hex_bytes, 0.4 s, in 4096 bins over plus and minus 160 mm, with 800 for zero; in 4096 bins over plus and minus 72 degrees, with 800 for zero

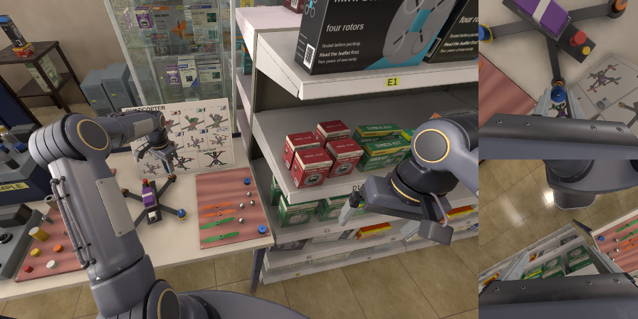R 276 397 199, 0 100 0, -97 0 23, 110. L -284 619 558, 0 100 0, -81 1 59, 27. Base. Camera 701, 0 72 70, 100 0 0

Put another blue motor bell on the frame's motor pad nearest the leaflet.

80080080080080080000080580A841800800800FF5800800800
